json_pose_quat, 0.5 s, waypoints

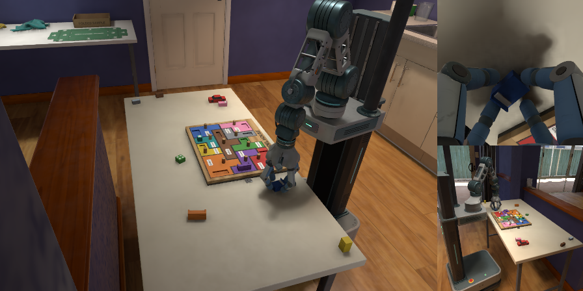R 406 227 25, 1 0 -100, -3 -100 0, 46, tips 0 -32 157, 33 0 157, 0 33 157, -33 0 157. Base. Camera 991 852 729, -40 -73 -56, -88 47 3
{"arm": {"position": [0.406, 0.227, 0.025], "rotation": [0.001, -1.000, 0.017, -0.003], "gripper": 0.046, "thumb": [0.000, -0.032, 0.157], "index": [0.033, 0.000, 0.157], "middle": [0.000, 0.033, 0.157], "ring": [-0.033, 0.000, 0.157]}, "base": [0.000, 0.000, 0.000]}

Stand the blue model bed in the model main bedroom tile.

{"arm": {"gripper": 0.031, "thumb": [0.000, -0.024, 0.157], "index": [0.032, 0.000, 0.157], "middle": [0.000, 0.025, 0.157], "ring": [-0.032, 0.000, 0.157]}}
